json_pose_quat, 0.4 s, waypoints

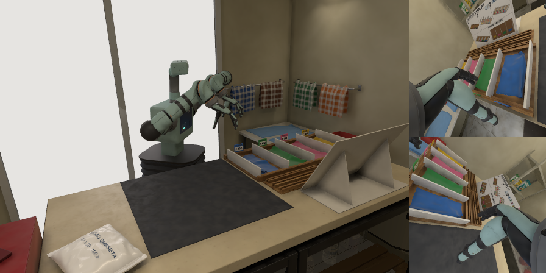R 429 -347 239, 0 -1 -100, 99 15 0, 81, tips 12 -11 103, 18 89 104, 3 89 105. L 407 -116 236, 0 -1 -100, -99 -13 0, 81, tips 12 8 104, 18 -87 105, 4 -87 105. Base. Camera 753 -1522 589, -32 90 -31, 94 32 -5
{"right": {"position": [0.429, -0.347, 0.239], "rotation": [0.004, 0.652, 0.758, -0.002], "gripper": 0.081, "thumb": [0.012, -0.011, 0.103], "index": [0.018, 0.089, 0.104], "middle": [0.003, 0.089, 0.105]}, "left": {"position": [0.407, -0.116, 0.236], "rotation": [0.003, 0.753, -0.658, 0.000], "gripper": 0.081, "thumb": [0.012, 0.008, 0.104], "index": [0.018, -0.087, 0.105], "middle": [0.004, -0.087, 0.105]}, "base": [0.000, 0.000, 0.000]}

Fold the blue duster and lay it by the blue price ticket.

{"right": {"position": [0.418, -0.350, 0.239], "rotation": [0.003, 0.664, 0.748, -0.002], "thumb": [0.012, -0.011, 0.104]}, "left": {"position": [0.402, -0.113, 0.239], "rotation": [-0.001, 0.746, -0.665, 0.002], "thumb": [0.012, 0.010, 0.104], "index": [0.018, -0.089, 0.104], "middle": [0.004, -0.090, 0.106]}}
